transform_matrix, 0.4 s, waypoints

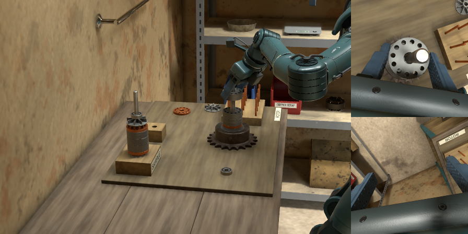R 290 -202 1194, 0 0 -100, 0 100 0, 110. L 417 251 992, 54 -16 -82, -29 -96 0, 59. Base. Camera -180 1789 1579, 42 -82 -38, -89 -45 -2
right matrix: -1.000 -0.001 0.000 0.290 -0.001 1.000 0.000 -0.202 0.000 0.000 -1.000 1.194; gripper: 0.110
left matrix: 0.790 -0.286 0.541 0.417 -0.234 -0.958 -0.165 0.251 0.566 0.003 -0.824 0.992; gripper: 0.059
base: 0.000 0.000 0.000

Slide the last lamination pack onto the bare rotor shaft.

left matrix: 0.790 -0.287 0.542 0.417 -0.235 -0.958 -0.165 0.251 0.567 0.003 -0.824 0.953; gripper: 0.050
